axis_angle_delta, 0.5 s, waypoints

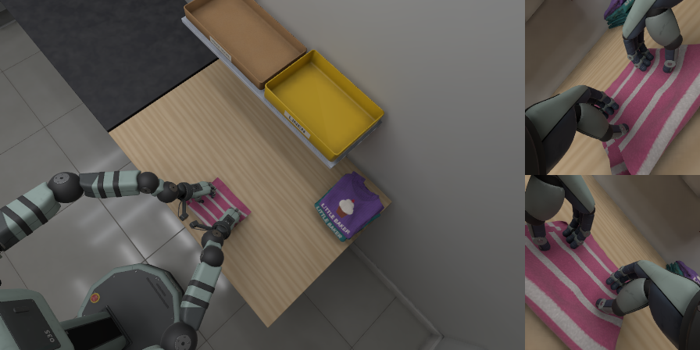R 659 -34 836, 1 15 -99, 98 20 4, 29, tips 12 19 105, 18 60 105, 3 60 106, -11 60 102. L 647 74 836, 2 -15 -99, -99 14 -4, 29, tips 12 -19 105, 17 -60 106, 3 -60 105, -11 -60 102. Base. Camera 573 -241 1963, 25 21 -95, 76 -65 6

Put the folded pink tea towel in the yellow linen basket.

right position: 0.0 0.0 -0.3; rotation: -0.30 0.94 0.15 0.2; gripper: 3.2; thumb: 0.0 -0.2 0.0; index: 0.0 0.0 0.0; middle: 0.1 0.1 0.0; ring: 0.0 0.0 0.0
left position: 0.0 0.0 -0.1; gripper: 3.0; thumb: 0.1 0.2 0.0; index: 0.0 0.0 0.0; middle: 0.0 0.0 0.0; ring: 0.1 0.0 0.0
base: -0.5 0.0 -0.1
